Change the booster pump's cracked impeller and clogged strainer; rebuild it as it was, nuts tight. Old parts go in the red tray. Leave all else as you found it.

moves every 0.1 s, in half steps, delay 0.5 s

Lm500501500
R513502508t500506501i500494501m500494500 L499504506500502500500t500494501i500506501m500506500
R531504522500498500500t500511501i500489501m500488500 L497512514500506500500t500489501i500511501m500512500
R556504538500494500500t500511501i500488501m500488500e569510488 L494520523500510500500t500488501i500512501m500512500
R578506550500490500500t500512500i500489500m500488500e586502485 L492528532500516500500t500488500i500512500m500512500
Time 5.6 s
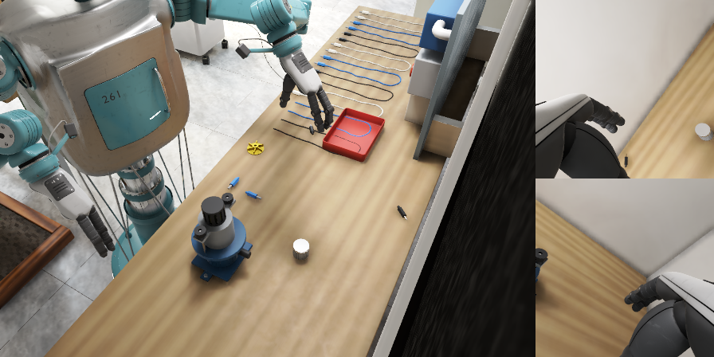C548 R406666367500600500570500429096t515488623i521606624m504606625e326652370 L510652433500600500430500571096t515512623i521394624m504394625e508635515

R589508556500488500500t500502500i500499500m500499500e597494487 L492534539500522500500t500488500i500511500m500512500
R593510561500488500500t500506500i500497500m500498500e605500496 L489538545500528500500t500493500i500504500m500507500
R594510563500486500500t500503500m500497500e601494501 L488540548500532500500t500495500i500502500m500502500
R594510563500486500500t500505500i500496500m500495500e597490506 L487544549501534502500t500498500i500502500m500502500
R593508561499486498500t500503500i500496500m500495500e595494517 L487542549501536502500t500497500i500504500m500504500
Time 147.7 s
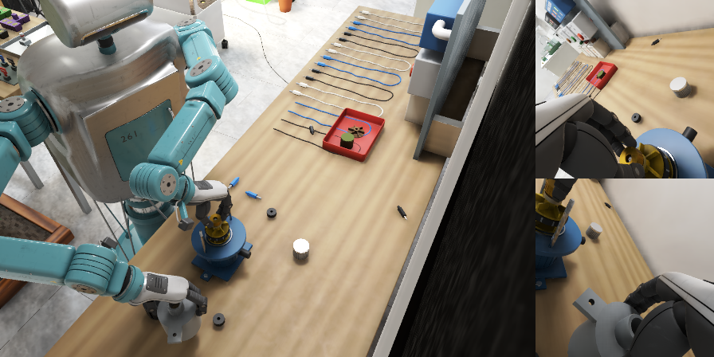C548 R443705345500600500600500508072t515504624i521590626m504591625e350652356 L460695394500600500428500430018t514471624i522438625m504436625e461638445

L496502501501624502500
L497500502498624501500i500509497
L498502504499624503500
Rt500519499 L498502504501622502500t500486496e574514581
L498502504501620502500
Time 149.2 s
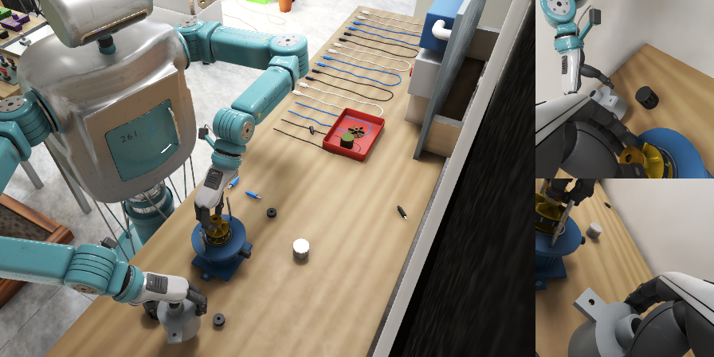C548 R443705345500600500600500508072t515504624i521590626m504591625e349652356 L459695396500600501551499586018t515470624i522437625m504436625e505644479

L503502501500614500500e397482408
L502502499499602498500t500488497i499508498m501504499
L502500499499570498500t500494498i500503499m500502499
Lt500501500i500499500m499500500
Lm500499500
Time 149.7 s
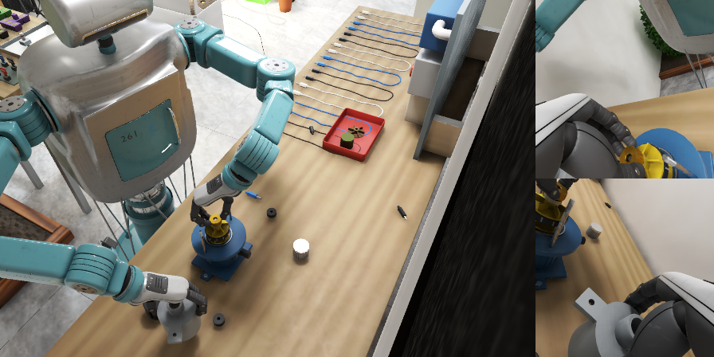C548 R443705345500600500600500508072t515504624i521590626m504591625e350652356 L460695396500600501600500509018t515470624i522437625m504436625e496653466

Lt500501500i500498500m500497500
Lt500501500i500498500m500497500
Lt500503500i500496500m500496500
Lt500504500i500495500
L500500500t500503500m501498500
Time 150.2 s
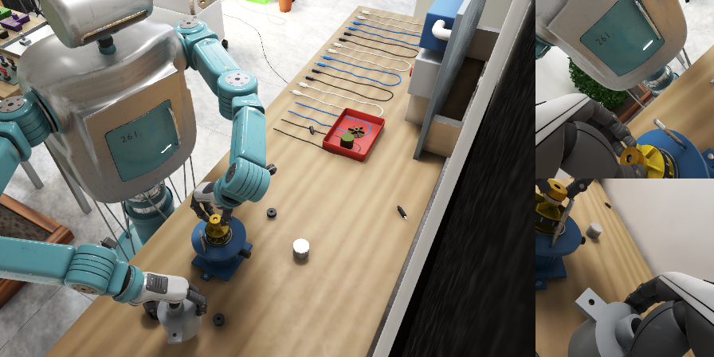C548 R443705345500600500600500508072t515504624i521590626m504591625e350652356 L460695396499600501587502450021t515472624i522437625m503436625e474650449

L500500500500484500500
L500500500499448498500m500499500e572500544
L501500502499418498500
L499498503500398500500e606500589
L497498499498386501500
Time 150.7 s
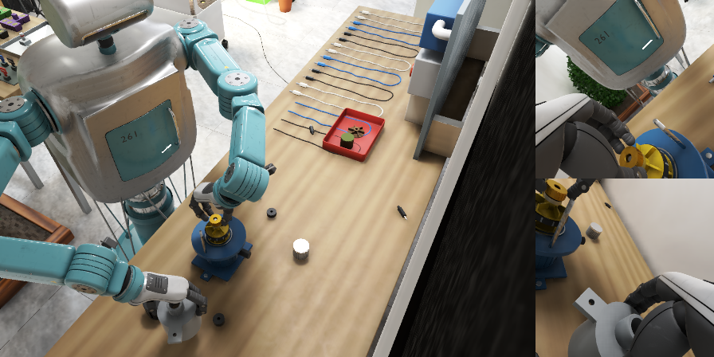C548 R443705345500600500600500508072t515504624i521590626m504591625e350652356 L460695396500600501587501450029t515476624i522431625m503431625e474650449

L497498499498382501500e579478592
L497498499498388501500e554452579
L496498501498398504500
L497498499497410502500e512426540
L497500499498420501500
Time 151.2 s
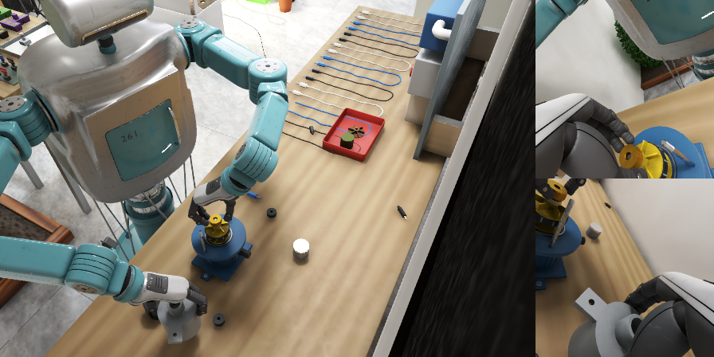C548 R443705345500600500600500508072t515504624i521590626m504591625e350652356 L460695396502600501600498510031t515477624i522430625m504430625e491650461

L499498498498424501500
L497500499499424503500e479442497
Re502500499 L497500499501422502500e487486487
L501500497500418500500e492518477
L502500496498404501500
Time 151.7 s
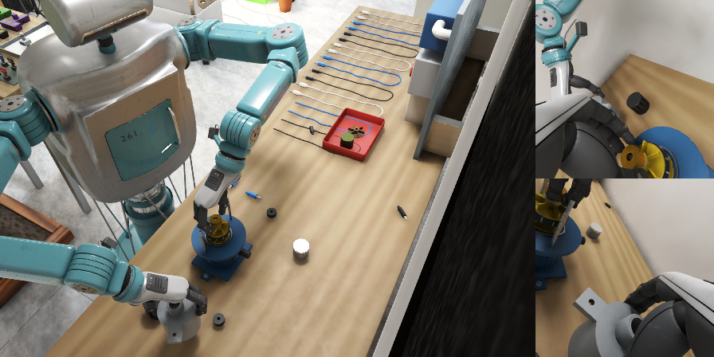C548 R443705345500600500600500508072t515504624i521590626m504591625e350652356 L460695395501600500553499585031t515477624i522430625m504430625e503638479

L499498496498390501500
L498498497500382500500
R500500500 L501500497499378498500e420490421
L503500498499376498500e421522420
L502500499500376500500t500498500i500503500m500502500e434568424
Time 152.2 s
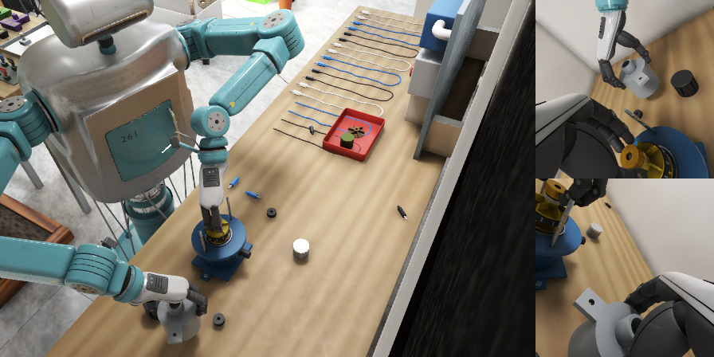C548 R443705345500600500600500508072t515504624i521590626m504591625e350652356 L459695395500600501484499599031t515477624i522430625m504430625e500629477

L501502502501376502500t500495500i500505500m500504500
L502504503503376501500i500505500
L499502503502376499500t500496500i500505500m500504500e412514453
L499502503502394499500t500501500i500505500m500504500e418492465
L500498500499476498500i499500500m500504501e478488493
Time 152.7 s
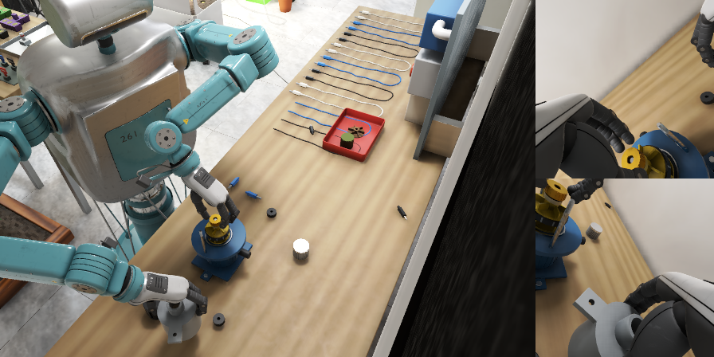C548 R443705346500600500600500508072t515504624i521590626m504591625e350652356 L460695394500600499406501534031t515477624i522430625m504430625e484629459

L499500498500566500500m500504501e544494519
L497500499499614503500t500497500i499504499m501500500
L497500499498624501500t501491498i500508498m501501498e586492547
L497500499500624500500t501486497i500511497m501503498e589502556
L496500501500624500500t501486496i500511497m500504498
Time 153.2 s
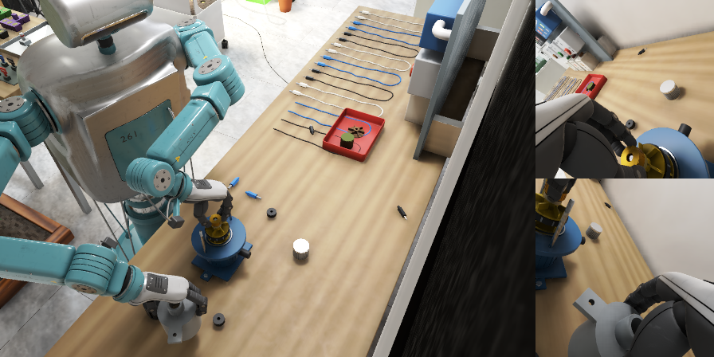C548 R443705345500600500600500508072t515504624i521590626m504591625e350652356 L460695395501600500421501439022t515474624i522437626m504436625e465639446

L497498502500622500500m500505499
L497498502501622502500i499511497e576500577
L498500504501624502500
L498500504500622500500
L499500503500608500500
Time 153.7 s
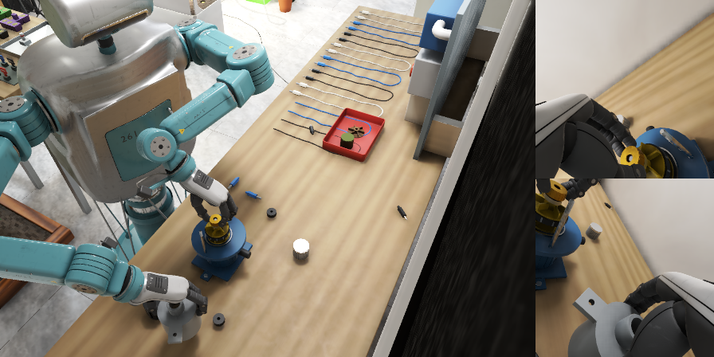C548 R443705345500600500600500508072t515504624i521590626m504591625e350652356 L460695394500600500406500535019t515472624i521438625m504437625e482637455

L499500503501596502500e527518537
L501500504501590502500
L502500503501588502500
L502500503503586501500e496538486
L502500503503590501500e485536469
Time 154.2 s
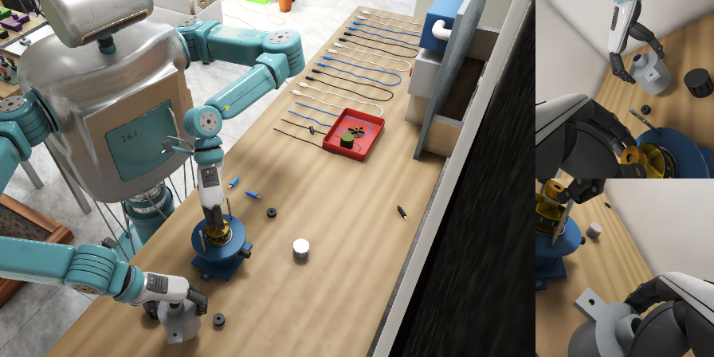C548 R443705345500600500600500508072t515504624i521590626m504591625e350652356 L459695395501600500488500599019t515471624i521437626m504437626e501639475

L501500502503600501500
L504500502503606501500
L504500502503614501500e434516414
L504500502503618501500
L503500501503614501500e394482404
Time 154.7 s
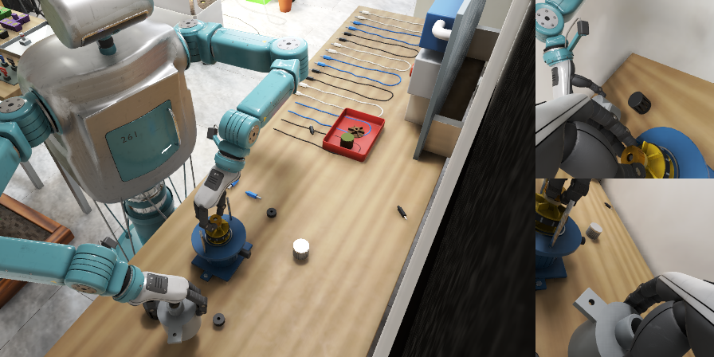C548 R443705345500600500600500508072t515504624i521590626m504591625e349652356 L459695395501600500563500578019t516471624i521437626m504437626e505646479

L503502501503606501500t500489497
L501500502502576499500t500495499i500506498m500502499
Lt500501500i500499500m500499500
hold
Lt500501500i500498500m500498500
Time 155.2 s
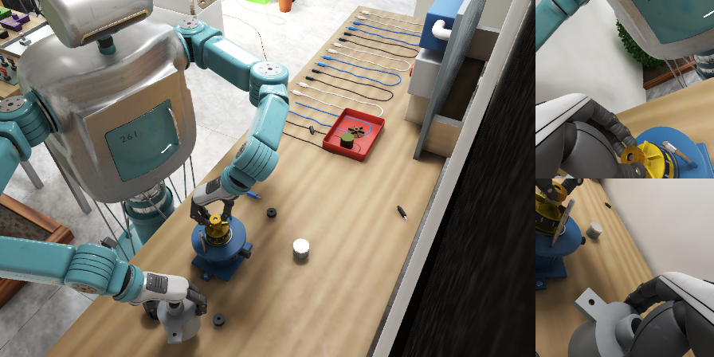C548 R443705345500600500600500508072t515504624i521590626m504591625e350652356 L460695395500600499599500490019t516471624i521437626m504437626e492653462

Lt500502500i500498500m500498500
Lt500503500i500497500m500497500
L500498500t500505500i500494500m500494500
Lt500503500m500496499
Li500498499
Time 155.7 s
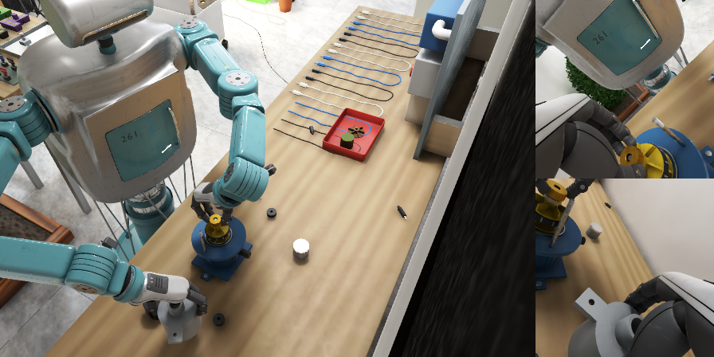C548 R443705346500600500600500508072t515504624i521590626m504591625e350652356 L460695395500600500586500449022t516472624i521435626m504435626e474650449

L498500501500492500500
L498500501500456500500e562498536
L500500500500418500500
L501500502500394500500
L498500501500382500500e601496596
L496498501499382503500
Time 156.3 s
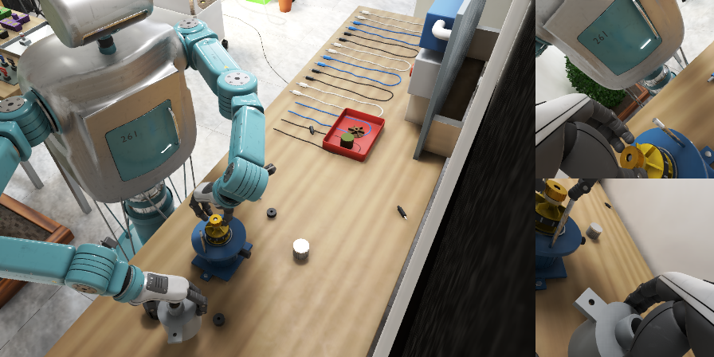C548 R443705345500600500600500508072t515504624i521590626m504591625e350652356 L460695395500600500586500449032t515477624i521429626m504429625e474650449

L496498501499386503500e558458582
L496498501498396501500e533434562
L496498501497410502500
L497500499497420502500e498422525
L499500498499424503500
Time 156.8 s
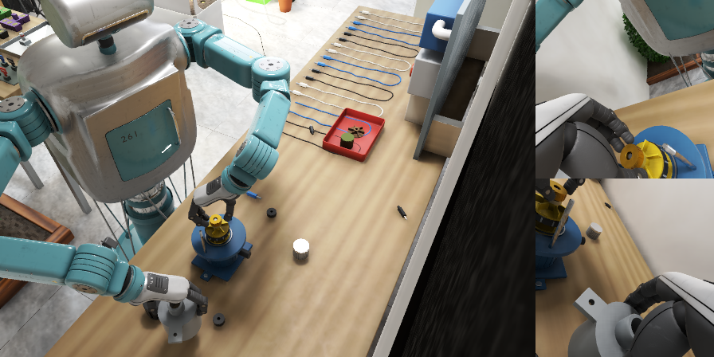C548 R443705346500600500600500508072t515504624i521590626m504591625e350652356 L460695395502600501598498518032t515477624i521430625m504429625e495650465

L499500498501424502500e478440495
Re500500500 L497500499500424500500e485480488
L499500498500422500500e492514481
L499500496500408500500
L499498496500392500500
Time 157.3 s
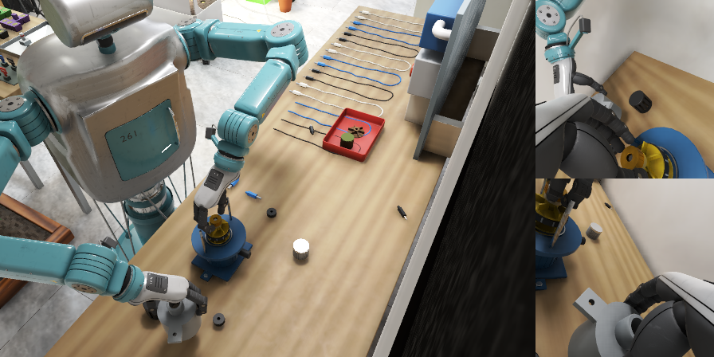C548 R443705346500600500600500508072t515504624i521590626m504591625e350652356 L459695395501600500548499587032t515477624i521430625m504429625e503634479

L499498496497382499500
L502498496499378498500
L503500498499376498500e428526423
L499500498499376498500t500499500i500501500m500501500e436572425
L500502500502376499500t500496500i500504500m500504500
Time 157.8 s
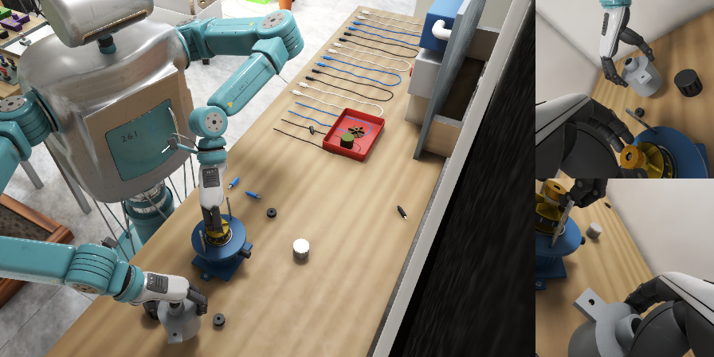C548 R443705345500600500600500508072t515504624i521590626m504591625e350652356 L459695395500600501479499598032t515477624i521430625m504429625e498628475

L502504503503376501500
L501502504503378501500t500496500i500504500m500504500e414512453
L501502504502384499500t500497500i500504500m500504500e409486464
L500498500499456498500t500497500i500504500m500504500e463486488
L499498498497552499500t500502500i499500500m500504500e539498515
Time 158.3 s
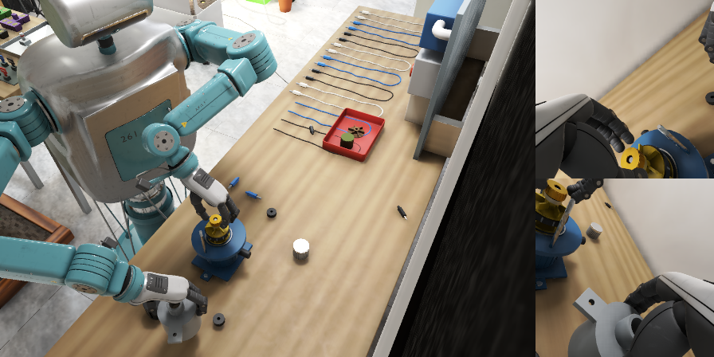C548 R443705346500600500600500508072t515504624i521590626m504591625e350652356 L459695394500600499404500527032t515477624i521430625m504430625e482634456

L500500500498608501500t500499500i499502499m501500500
L497500499498622501500t500494498i500506498m500501499e586498544
L496498498500624500500t500487497i500508498m500502499
L497500499501624502500t500486497i500509498m500504499
L498498501501624502500t500488497
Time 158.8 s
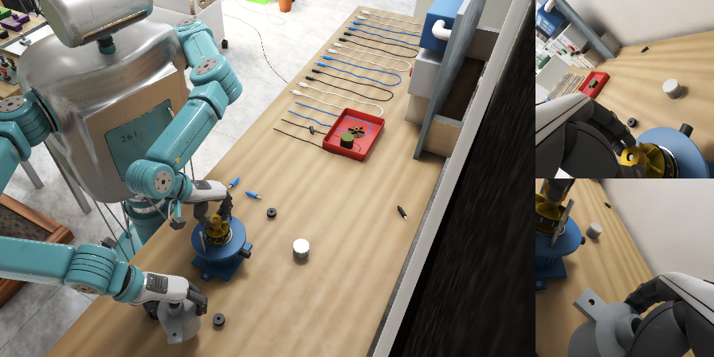C548 R443705345500600500600500508072t515504624i521590626m504591625e350652356 L460695395500600501419501441022t515472624i522435626m504435625e464638446

L497500502501622502500t501487497m501505499
L498500504500622500500e574510581
L498500504500622500500m500505498
L499500503501612502500e546514563
L499500503501598502500
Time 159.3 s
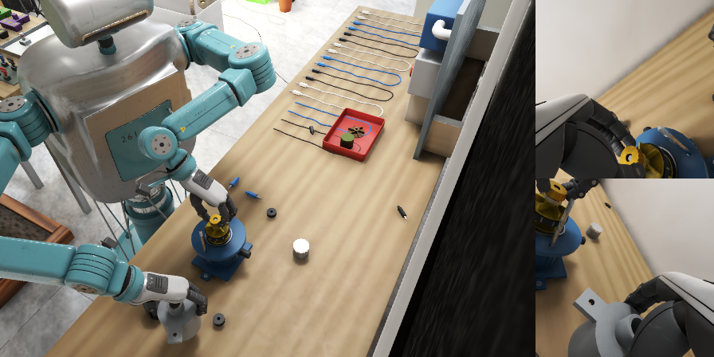C548 R443705346500600500600500508072t515504624i521590626m504591625e350652356 L459695394500600500409500541019t515471624i521437625m504436625e485637458

L499500503499590503500
L501500502499588503500
L500500500500588500500
L500500500499592498500
L501500502500600500500
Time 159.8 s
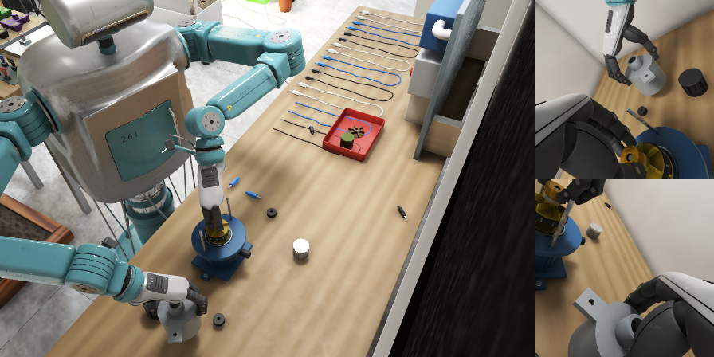C548 R443705345500600500600500508072t515504624i521590626m504591625e350652356 L459695395501600501493499600019t516470624i522436625m504436625e502639476

L501500502500606500500t499488496i499509497
L501502502500614500500
L501500502500618500500
L500500500500614500500e400478403
L502500499501606497500
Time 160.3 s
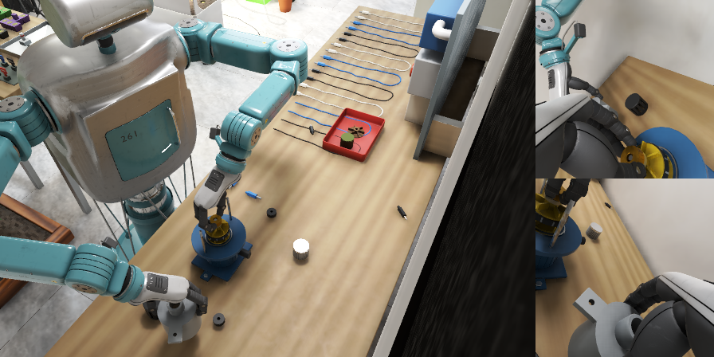C548 R443705346500600500600500508072t515504624i521590626m504591625e350652356 L459695395501600500567499575019t516470624i522437625m504437625e504649477

L502500499501584497500t500492498i500504499m500502499
L500500500501544497500t500499500i500501500m500499500
Lt500501500i500499500
Lt499501500i500498500m500498500
L500500500t499501500i500497500m500497500
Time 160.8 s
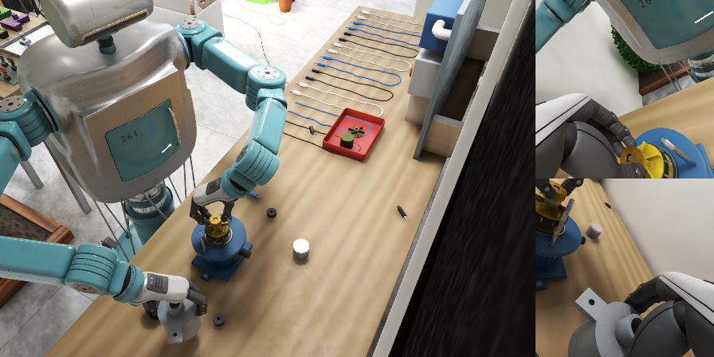C548 R443705345500600500600500508072t515504624i521590626m504591625e350652356 L460695396499600500599501484019t516471624i521437625m504437625e487653457

Lt499502500i500497500m500497500
Lt499503499i500496500m500496500
hold
Lt500501500i500498500m500497500
L502500499499474498500i500498500
